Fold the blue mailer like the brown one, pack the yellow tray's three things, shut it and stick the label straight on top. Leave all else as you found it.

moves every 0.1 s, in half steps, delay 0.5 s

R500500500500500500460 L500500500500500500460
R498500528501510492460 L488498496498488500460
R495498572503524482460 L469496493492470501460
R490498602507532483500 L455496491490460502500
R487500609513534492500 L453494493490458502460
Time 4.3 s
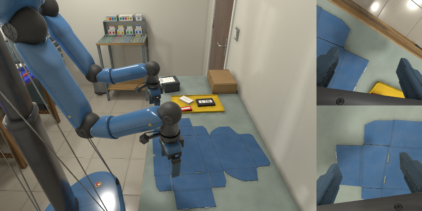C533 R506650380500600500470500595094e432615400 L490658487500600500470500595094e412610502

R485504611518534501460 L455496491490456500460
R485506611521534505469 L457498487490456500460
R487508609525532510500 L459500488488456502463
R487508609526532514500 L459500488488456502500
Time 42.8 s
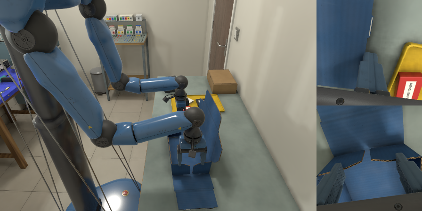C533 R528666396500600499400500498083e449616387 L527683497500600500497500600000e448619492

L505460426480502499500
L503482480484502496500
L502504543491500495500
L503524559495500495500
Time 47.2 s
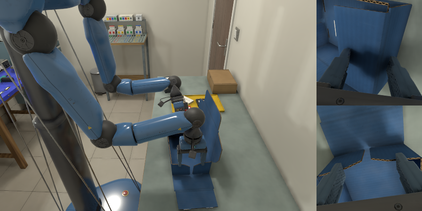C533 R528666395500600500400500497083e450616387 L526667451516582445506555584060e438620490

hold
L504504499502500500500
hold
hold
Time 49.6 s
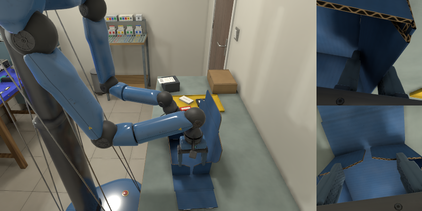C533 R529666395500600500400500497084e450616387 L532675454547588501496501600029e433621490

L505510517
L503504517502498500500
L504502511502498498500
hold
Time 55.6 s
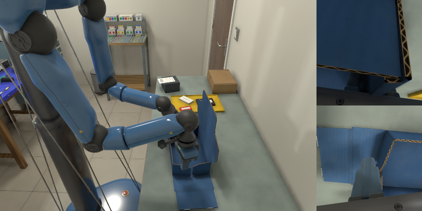C533 R520662386500600500476499597000e443618384 L532681456552585502496500600014e432620490

R485504599
R480502592
R488502555
R498498514 L506522503501500494500
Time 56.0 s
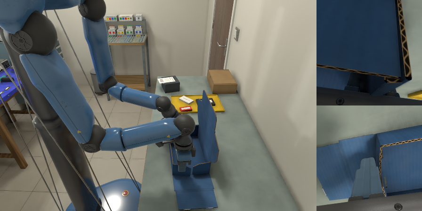C533 R518670392499600500497500600000e440618385 L532681456552585502496500600014e432620490

R512472478
R524446447
R530460422500500500500
R531490404
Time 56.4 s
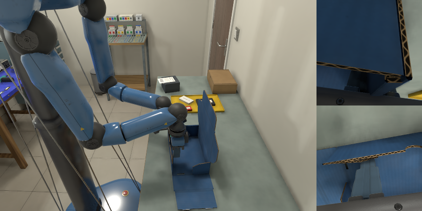C533 R514671411500600500497500600000e439619389 L532681456552585502496500600014e432620490

R530504397
R530506397
R530506397
R530506397
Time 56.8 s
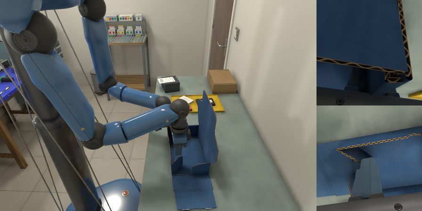C533 R517663405500600501496499600000e440618388 L532681456552585502496500600014e432620490

R528508397
R527516401
R525538417
R520560438
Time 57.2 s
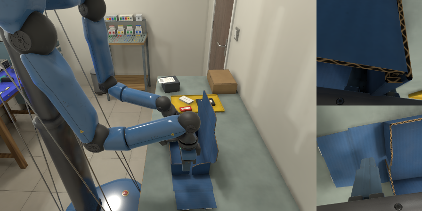C533 R522663383500600501496499600000e444618384 L532681456552585502496500600014e432620490

R512576463
R506580485
R504552499
R504518503
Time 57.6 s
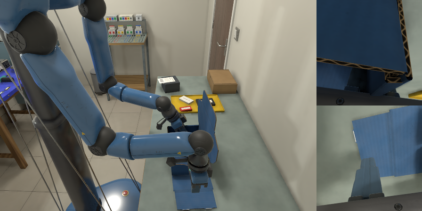C533 R528666361500600501497499600000e450615378 L532681456552585502496500600014e432620490

hold
hold
hold
hold
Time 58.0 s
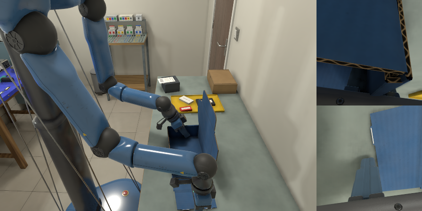C533 R529681354499600500496500600000e454614375 L532681456552585502497500600014e432620491

R506504499
R508506499
R508504499
hold
hold
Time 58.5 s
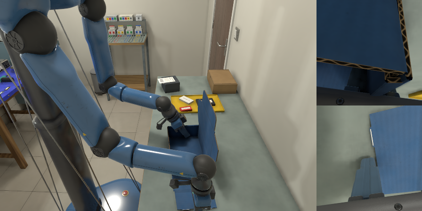C533 R529681354500600500496500600000e454614375 L532681456552585502497500600014e432620490

R501510496
R497516493500502502500
R499516496
R502512500
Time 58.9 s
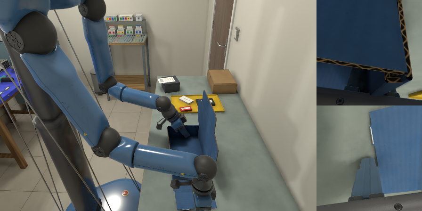C533 R530682354500600500496500600000e454614375 L532681456552585502497500600014e432620490

R503508505
R503506509
R503506517
R503506521
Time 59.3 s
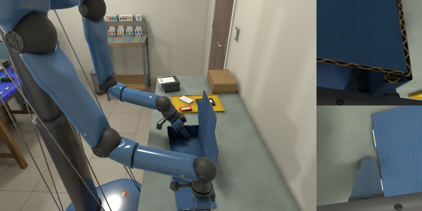C533 R529684353499600500497500600000e454614374 L532681456552585502497500600014e432620490

R503502517
R502496510502500500500
R502488510504500501500
R502484510506500501500
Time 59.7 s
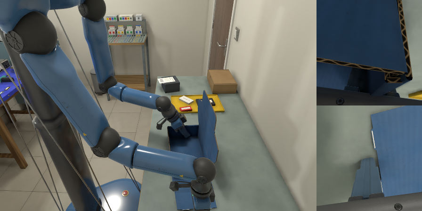C533 R529684354500600500498500600000e454614374 L532681456552585502497500600014e432620490

R502478512510500502500
R503472517512500502500
R504462527514500500500
R504452541516500500500
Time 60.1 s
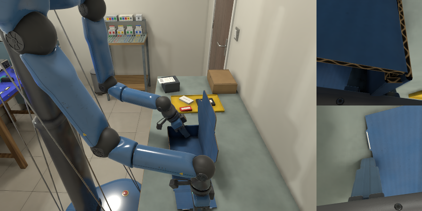C533 R529683355500600499498501600000e453614375 L532681456552585502497500600014e432620491

R503452561518500501500
R503460569518500501500
R503482519514500498500
R505500454509500493500
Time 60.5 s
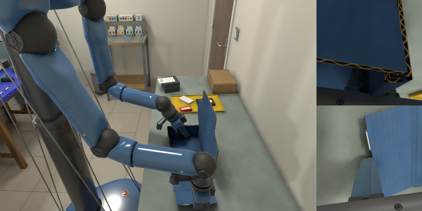C533 R529677357500600505498495600000e453614375 L532681456552585502497500600014e432620490

R505524440
R505540456505500497500
R505546466
R505546470502500498500
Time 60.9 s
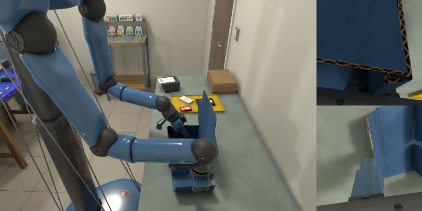C533 R529667367500599516497484599000e452615376 L532681456552585502497500600014e432620490

R504544490505500497500
R502540510509500495500
R503520519515498496500
R505496521523498495500
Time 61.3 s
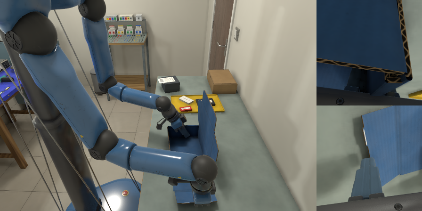C533 R529673356504598521497479598000e453614372 L532681456552585502497500600014e432620491

R505480523529498496500
R504472527531498497500
R505474531533496497500
R504478537533496497500
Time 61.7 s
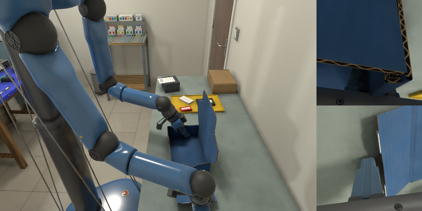C533 R529682355506596526496474596000e453613370 L532681456552585502497500600014e432620490

R503468545529496496500
R504454555527496496500
R502452563525496496500
R504458565521498497500
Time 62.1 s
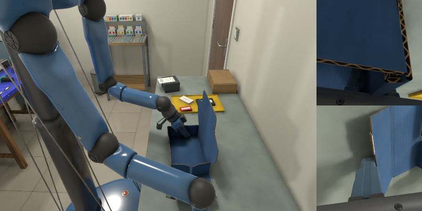C533 R529676361508588546493454589000e454613368 L532681456552585502497500600014e432620490

R503466569514498498500
R504474567510498498500
R503486543
R504498515502500498500
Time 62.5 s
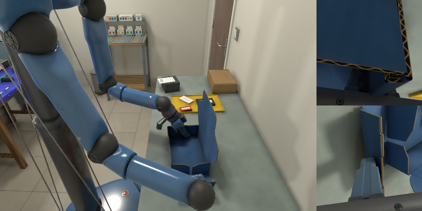C533 R529668371509576565489436576000e453613368 L532681456552585502497500600014e432620490

hold
hold
R506510501502500502540
R506516501502500502540
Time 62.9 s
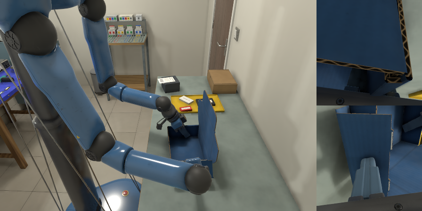C533 R529660385510569572486429569000e450615372 L532681456552585502497500600014e432620490

R508518499500500500540
R506518499500500500540
R506518499502500500539
R506516503
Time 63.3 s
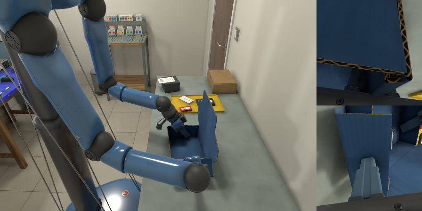C533 R529660385510568572486429569000e449615372 L532681456552585502497500600014e432620490

R505514519506498501500
R504512539508498501500
R503510545496502499500
R502508543480504499500
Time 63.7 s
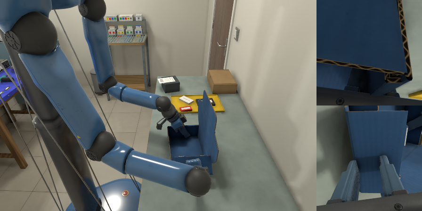C533 R529663385510567573486428568042e450615372 L532681456552585502497500600014e432620490

R495508546467504501500
R488510549464506500500
R493510533464506500500
R500510514463506504500
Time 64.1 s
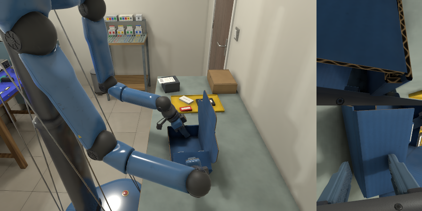C533 R529665390509564576486425565060e451615372 L532681456552585502497500600014e432620490

R507512505465506505500
R507514505465504505500
R507514505465504505500
R506512503467504505500
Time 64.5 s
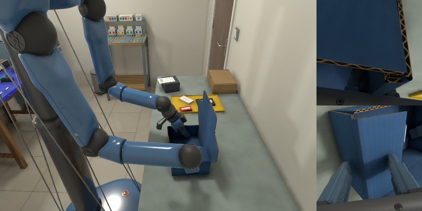C533 R527667400513580559489442581059e443618379 L532681456552585502497500600014e432620490

R506508501479504503500
hold
hold
hold
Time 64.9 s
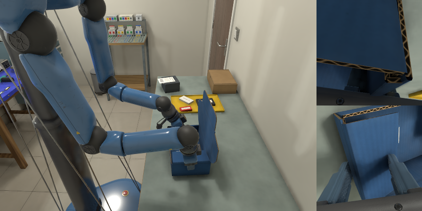C533 R527668401512593535493466594059e441618383 L532681456552585502497500600014e432620490

R507504497493500493470
R509506493486502484500
R507506493485504481500
R509506493485504481500
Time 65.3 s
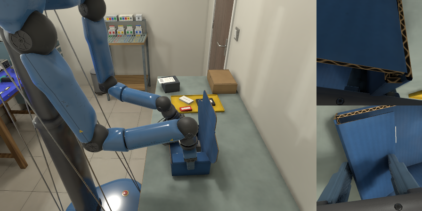C533 R528669401511597523496478597060e442618385 L532681456552585502497500600014e432620490

R514514490479504479500
R520520491477506476500
R525532498488504474500
R525540498496502471500
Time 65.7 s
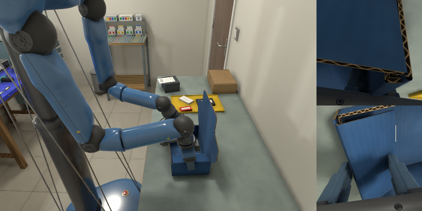C533 R528670401519597517495484599060e439619385 L532681456552585502497500600014e432620490

R527546498500500472500
R525538498502500474500
R516518490500500484500
R509502483
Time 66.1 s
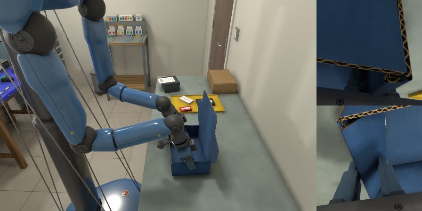C533 R530671398536593501498499600031e432620385 L532681456552585502496500600014e432620490

R508498485
hold
R507500491
hold
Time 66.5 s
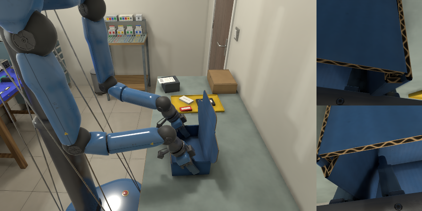C533 R534678398553585502498499600030e426620384 L532681456552585502496500600014e432620490

hold
R505500493498502500481
hold
hold
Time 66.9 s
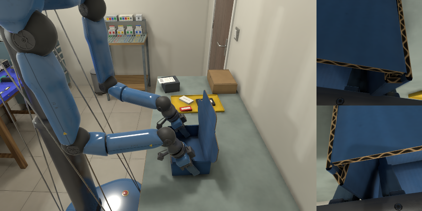C533 R534678397554584502497499600031e425620384 L532681456552585502496500600014e432620491

hold
hold
hold
hold
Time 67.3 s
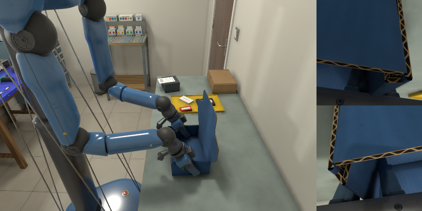C533 R534678396554584502498499600031e425620384 L533681456552585502496500600014e432620490

R507500493498500500495
hold
R507500495500500500500
hold
